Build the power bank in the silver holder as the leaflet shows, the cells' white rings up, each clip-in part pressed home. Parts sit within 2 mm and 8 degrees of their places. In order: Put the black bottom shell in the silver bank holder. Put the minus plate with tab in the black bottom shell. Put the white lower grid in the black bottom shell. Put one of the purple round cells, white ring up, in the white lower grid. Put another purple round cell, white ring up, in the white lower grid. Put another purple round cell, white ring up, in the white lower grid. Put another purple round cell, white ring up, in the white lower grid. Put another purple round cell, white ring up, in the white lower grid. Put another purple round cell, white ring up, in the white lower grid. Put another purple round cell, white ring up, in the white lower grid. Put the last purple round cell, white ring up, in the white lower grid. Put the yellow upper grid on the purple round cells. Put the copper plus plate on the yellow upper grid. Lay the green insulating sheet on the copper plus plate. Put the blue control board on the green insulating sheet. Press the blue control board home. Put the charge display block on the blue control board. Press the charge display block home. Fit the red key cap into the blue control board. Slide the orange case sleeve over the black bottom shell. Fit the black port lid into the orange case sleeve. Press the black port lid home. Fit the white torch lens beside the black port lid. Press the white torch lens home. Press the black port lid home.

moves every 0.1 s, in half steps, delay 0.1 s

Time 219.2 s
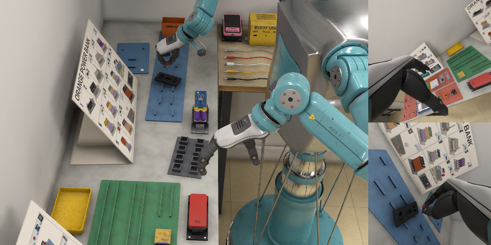C542 R488768622496594534400499491000t515537624i516556626m507544563e536699675 L527705443500600500599500517096t515512623i521394624m504394625e609693423

R567488409502508498500e433524421
R565488409502508498500
R567490409500508498500e441532396
R564490413500508500500e442512386
R560490418500508500500e438472372
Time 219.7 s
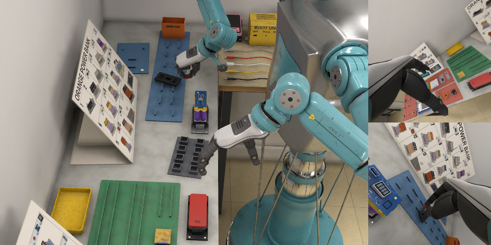C542 R508764595500594534400500499000t515537624i516556626m507544563e517707647 L527705443500600500599500517096t515512623i521394624m504394625e609693423

R545496438502506500500e453458390
R528500461502504500500e474470425
R513502482e491486465
R505502495500502498500e496496488
hold
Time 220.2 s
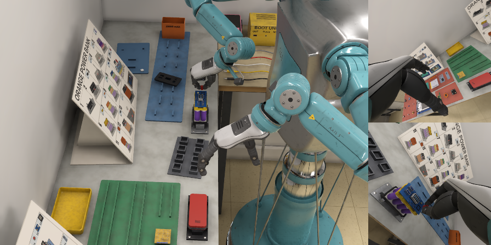C542 R517763584500594534400499503000t515537624i516556626m507544563e510701630 L527705443500600500599500517096t515512623i521394624m504394625e609693423

hold
R501504496498502500500
R505508493496506503500e498498486
R505512493e497494482
R501514496e498494486
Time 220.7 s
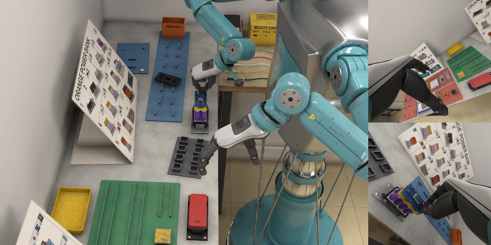C542 R517764583501594533400499506000t515537624i516556626m507544563e510701627 L527705443500600500599500517096t515512623i521394624m504394625e609693423

R500512500e499498494
hold
R500500500498500500500
hold
hold
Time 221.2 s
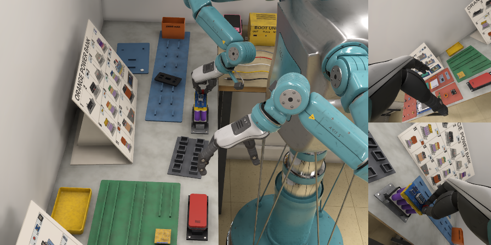C542 R517766582501595532400499506000t515537624i516556626m507544563e510700627 L527705443500600500599500517096t515512623i521394624m504394625e609693423

Re499496496
R500500502e497486494
R500502502e497484492
R500504500e496486490
hold
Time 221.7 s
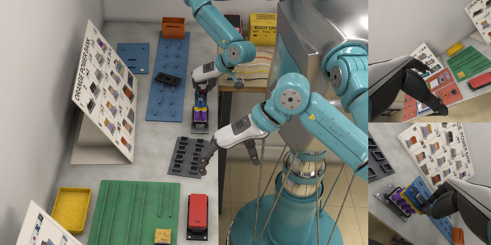C542 R517766583500595532400498506000t515537624i516556626m507544563e509697626 L527705443500600500599500517096t515512623i521394624m504394625e609693423

hold
Rt503513496m500501500
hold
hold
R500508502e500496498
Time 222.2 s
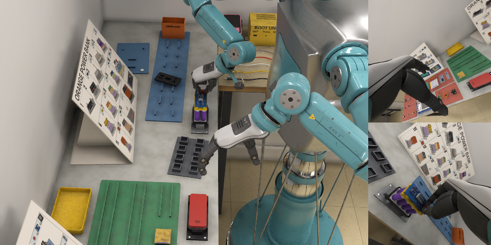C542 R517766582500595532400498506000t515537624i516556626m507545563e509697625 L527705443500600500599500517096t515512623i521394624m504394625e609693423

R500512502e499494494
R500516500e498494490
R500520500e498496488
R500522502t501514496e500498488
R500524502e500500490
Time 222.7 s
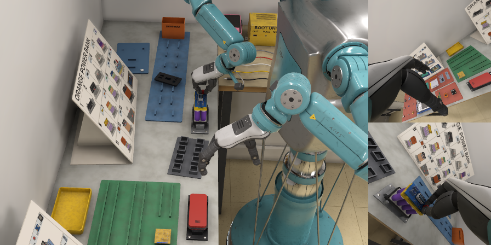C542 R517767582499595532400497506000t515537624i516555626m507545563e508693623 L527705443500600500599500517096t515512623i521394624m504394625e609693423

Re499502496
hold
R502518502
R502510502e499492494
R502506502
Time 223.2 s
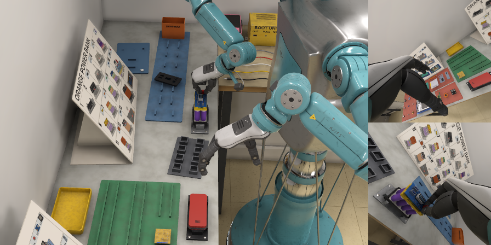C542 R517767582499595532400497506000t515536625i516555625m507545563e508692622 L527705443500600500599500517096t515512623i521394624m504394625e609693423

R502502502
hold
hold
R500502500
hold
Rt501510496i502490496
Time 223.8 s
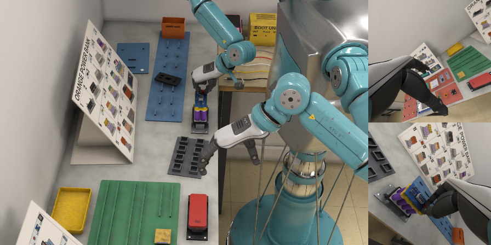C542 R517766583500595532400498506000t515537625i516555626m507545563e508690622 L527705443500600500599500517096t515512623i521394624m504394625e609693423

Rt500504499i500497499
R500500500t500499500i500501500
Rt500499500i500501500
Rt500498500i500502500
Rt500498500i500502500
Rt500495500i499506500m500499502
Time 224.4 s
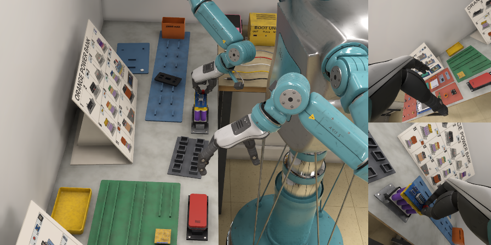C542 R517766583501595532400499506002t515534625i516558626m507545563e508690622 L527705443500600500599500517096t515512623i521394624m504394625e609693423

Ri499507500m500501504
R500498500t500498500i499505500m500500505
R500486500i500501500m500499503e499474494
R500476500m500497505e500458488
R500476500m500498504e501464492
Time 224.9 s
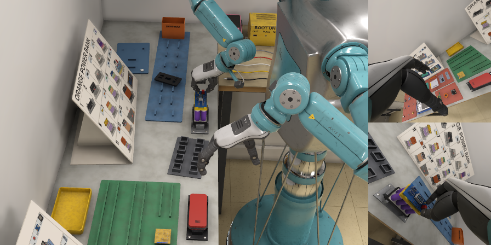C542 R517764583500595532400498506008t515531625i515563626m507544569e508686621 L527705443500600500599500517096t515512623i521394624m504394625e609693423

R500482500m499500505
hold
Rm500500502
Rm500500501
Rm500500501
B499500499
B494501489
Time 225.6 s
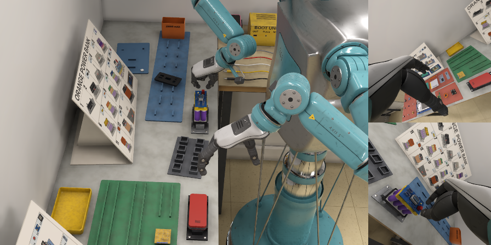C542 R517761583501595532400499506007t515531625i516563626m506543574e508683621 L527705443500600500599500517096t515512623i521394624m504394625e609693423

B487503473
B481504461
B481504462
B487503475
hold
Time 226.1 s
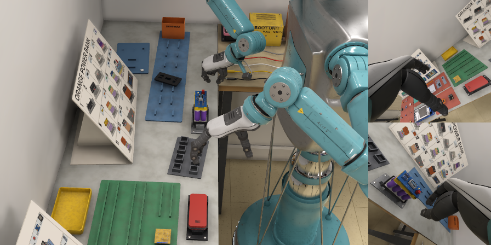C542 R529761592504595532401498517007t515531625i516563626m506543574e524683631 L523704452500600500600500506096t515512623i521394624m504394625e602693423

hold
hold
hold
hold
hold
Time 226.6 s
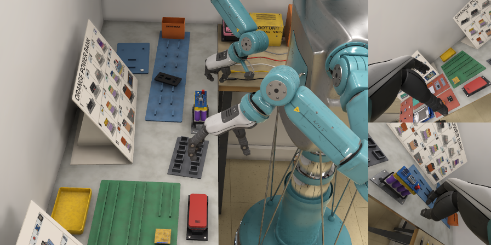C542 R529761592504595532402499517007t515531625i516563626m506543574e524683631 L522705452500600500600500505096t515512623i521394624m504394625e602693423

hold
hold
hold
R500496500
R500492500
hold
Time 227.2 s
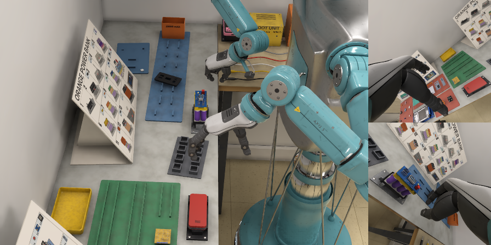C542 R529761592504595532402499517007t515531625i516563626m506543574e524683631 L522705452500600500600500505096t515512623i521394624m504394625e602693423

hold
hold
Rt500499500i500502500m500500501
Rt500490501i500513502m499501511
Rt500475502i501525502m499513534
Rt500464499i504534499m499544547
